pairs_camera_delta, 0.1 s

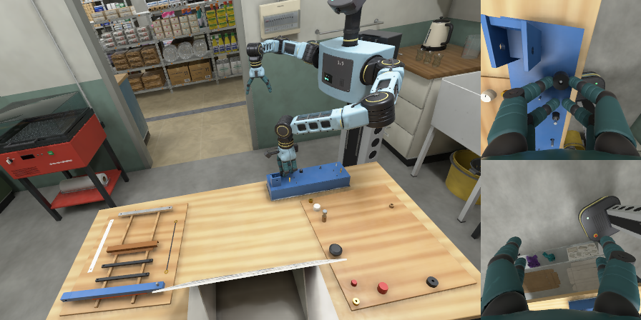R 106 -405 1404, 15 79 60, 98 -4 -18, 112, tips 19 -66 131, 19 66 131, -19 66 131, -19 -66 131. L 201 47 1046, 15 79 60, -22 -56 79, 19, tips 19 18 131, 19 -18 131, -19 -9 128, -19 9 128. Base. Camera 770, -14 -79 -60

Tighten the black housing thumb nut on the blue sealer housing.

R: position x=+0 y=+0 z=+0 index index_x=+0 index_y=+0 index_z=+0 | L: position x=+1 y=+1 z=-1 rotation rx=+0.7 ry=+3.3 rz=+2.5 grip=-14 thumb thumb_x=+0 thumb_y=-1 thumb_z=+0 index index_x=+0 index_y=+3 index_z=-1 middle middle_x=+0 middle_y=-5 middle_z=+2 ring ring_x=+0 ring_y=+5 ring_z=+2
